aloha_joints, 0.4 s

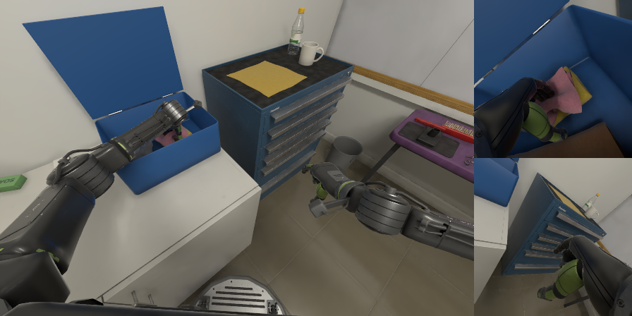R joints 43 71 -64 143 17 -65 72, 401 -198 125, 28 8 -96, 94 16 28, 54, tips 15 -1 125, 15 94 125, 7 43 74, -10 41 66, -21 39 60. L joints 65 28 -65 61 24 -79 80, 670 300 62, 7 4 -100, -68 -73 -8, 74, tips 15 -2 124, 21 -91 125, 4 -91 126, -13 -92 122, -28 -93 108. Torso joints 396. Base. Head 3 49. Camera 101 3 582, 66 3 -75, 5 -100 0
[1.132, 0.485, -1.137, 1.066, 0.427, -1.375, 1.402, 0.77, 0.015, -0.002, 0.124, 0.021, -0.091, 0.125, 0.004, -0.091, 0.126, -0.013, -0.092, 0.122, -0.028, -0.093, 0.108, 0.745, 1.233, -1.118, 2.504, 0.296, -1.127, 1.250, 0.57, 0.015, -0.001, 0.125, 0.015, 0.094, 0.125, 0.007, 0.043, 0.074, -0.010, 0.041, 0.066, -0.021, 0.039, 0.060, 0.396, 0.000, 0.000, 0.000, 0.049, 0.850]

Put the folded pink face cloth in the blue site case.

[1.152, 0.504, -1.122, 1.120, 0.434, -1.425, 1.395, 0.77, 0.015, -0.003, 0.124, 0.021, -0.091, 0.125, 0.004, -0.091, 0.126, -0.013, -0.092, 0.122, -0.028, -0.093, 0.108, 0.745, 1.234, -1.118, 2.505, 0.296, -1.127, 1.250, 0.57, 0.015, -0.001, 0.125, 0.015, 0.093, 0.125, 0.007, 0.043, 0.074, -0.010, 0.041, 0.066, -0.020, 0.039, 0.059, 0.396, 0.000, 0.000, 0.000, 0.048, 0.850]
